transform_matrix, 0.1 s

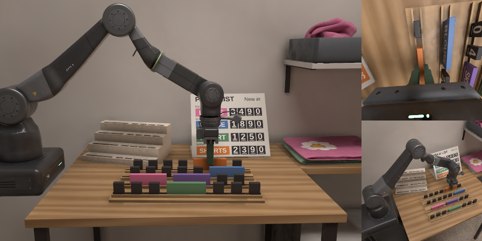R 694 -24 849, 0 0 -100, -6 -100 0, 11. Base. Camera 572 -1167 1225, 2 98 -20, 100 -3 -1
matrix: 0.998 -0.057 -0.001 0.694 -0.057 -0.998 0.004 -0.024 -0.001 -0.004 -1.000 0.849; gripper: 0.011
base: 0.000 0.000 0.000

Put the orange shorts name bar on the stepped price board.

matrix: 1.000 -0.013 0.006 0.690 -0.013 -1.000 0.003 -0.022 0.006 -0.003 -1.000 0.878; gripper: 0.000
